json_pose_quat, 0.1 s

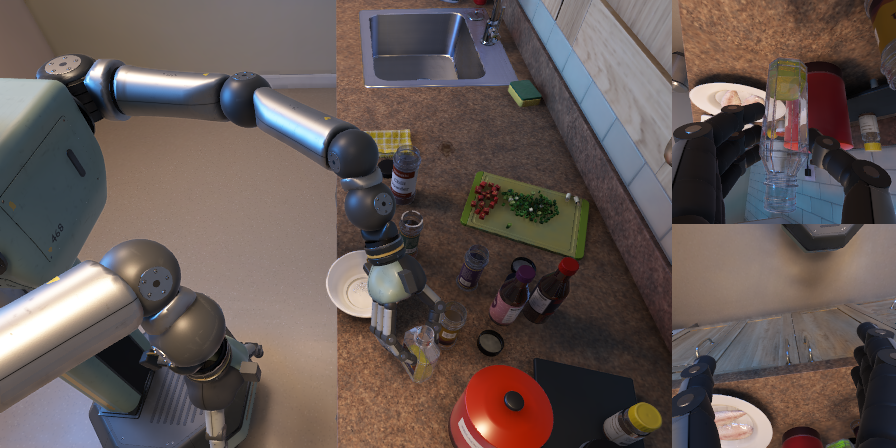R 469 -273 172, 0 0 -100, 0 100 0, 126, tips 0 -75 145, 23 74 147, 0 74 147, -23 74 147. L 743 -166 170, 37 -59 -72, 85 52 1, 34, tips 0 26 145, 23 -25 146, 0 -25 147, -23 -25 147. Camera 651 -460 828, -7 62 -78, 100 8 -2
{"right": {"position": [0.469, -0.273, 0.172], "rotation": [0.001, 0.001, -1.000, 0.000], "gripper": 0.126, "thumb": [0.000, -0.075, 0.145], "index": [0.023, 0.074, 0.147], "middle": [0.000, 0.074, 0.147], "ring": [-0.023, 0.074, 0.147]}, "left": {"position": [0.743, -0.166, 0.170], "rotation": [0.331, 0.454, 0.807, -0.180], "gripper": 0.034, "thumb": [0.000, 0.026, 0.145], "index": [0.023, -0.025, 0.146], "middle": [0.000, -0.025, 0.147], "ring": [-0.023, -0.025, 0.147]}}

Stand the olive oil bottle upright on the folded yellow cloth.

{"right": {"position": [0.470, -0.274, 0.172], "rotation": [0.001, 0.001, -1.000, 0.001]}, "left": {"position": [0.740, -0.165, 0.177], "rotation": [0.330, 0.455, 0.807, -0.181], "gripper": 0.019, "thumb": [0.000, 0.012, 0.141], "index": [0.023, -0.019, 0.145], "middle": [0.000, -0.018, 0.145], "ring": [-0.023, -0.018, 0.145]}}
